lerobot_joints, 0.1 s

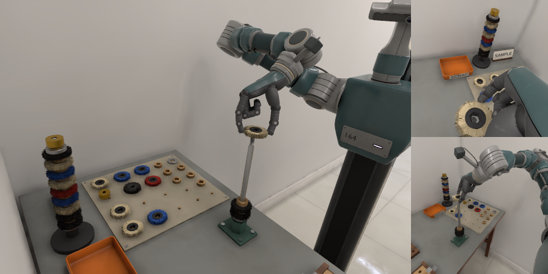R joints 127 52 -99 131 -103 89 -54, 469 -106 305, 26 33 -91, 77 -64 -1, 34, tips 15 13 124, 15 79 125, 6 44 64, -10 42 57, -22 41 52. Torso joints 595. Base. Camera 922 235 535, -60 -68 -43, -77 64 8
{"j1.pos": 127.4, "j2.pos": 51.6, "j3.pos": -99.2, "j4.pos": 131.3, "j5.pos": -102.7, "j6.pos": 89.4, "j7.pos": -53.8, "grip.pos": 35, "thumb_x.pos": 15.2, "thumb_y.pos": 12.8, "thumb_z.pos": 124.2, "index_x.pos": 14.7, "index_y.pos": 79.4, "index_z.pos": 125.3, "middle_x.pos": 6.4, "middle_y.pos": 44.2, "middle_z.pos": 64.2, "ring_x.pos": -9.8, "ring_y.pos": 41.9, "ring_z.pos": 57.0, "little_x.pos": -22.0, "little_y.pos": 41.4, "little_z.pos": 51.8, "t1.pos": 595.2, "forward.pos": 0.0, "left.pos": 0.0, "turn_left.pos": 0.0}

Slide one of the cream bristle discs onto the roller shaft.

{"j1.pos": 127.1, "j2.pos": 51.6, "j3.pos": -99.3, "j4.pos": 130.9, "j5.pos": -103.0, "j6.pos": 89.1, "j7.pos": -54.2, "grip.pos": 20, "thumb_x.pos": 15.5, "thumb_y.pos": 21.0, "thumb_z.pos": 123.4, "index_x.pos": 15.4, "index_y.pos": 72.3, "index_z.pos": 124.5, "middle_x.pos": 6.5, "middle_y.pos": 44.3, "middle_z.pos": 64.2, "ring_x.pos": -9.9, "ring_y.pos": 41.2, "ring_z.pos": 57.6, "little_x.pos": -21.5, "little_y.pos": 41.0, "little_z.pos": 52.0, "t1.pos": 595.2, "forward.pos": 0.1, "left.pos": -0.1, "turn_left.pos": 0.0}
